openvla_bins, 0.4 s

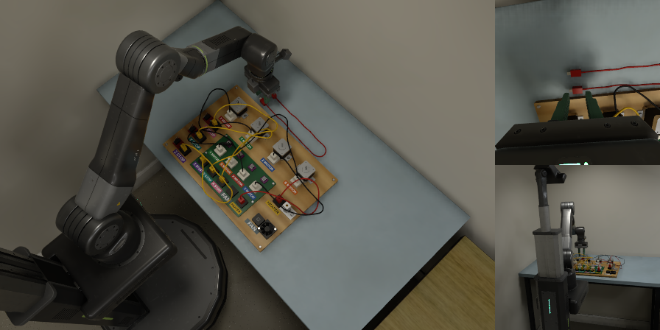R 49 -220 1364, 7 37 93, 64 70 -32, 30. Base. Camera 1237, -7 -37 -93

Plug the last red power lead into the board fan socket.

129 131 135 128 129 129 69 128 128 128
